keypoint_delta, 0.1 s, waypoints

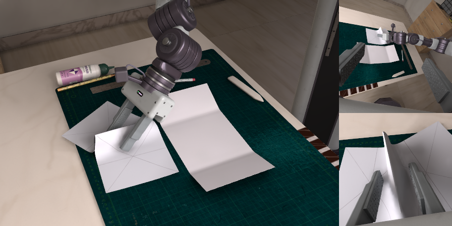R -115 570 576, -57 70 -42, -59 0 81, 45. L 357 195 521, -90 40 19, 7 -30 95, 104. Camera 583, -1 65 76, 100 1 0

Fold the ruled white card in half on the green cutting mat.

R498499500499502505503501496 L499500501501500499501500499
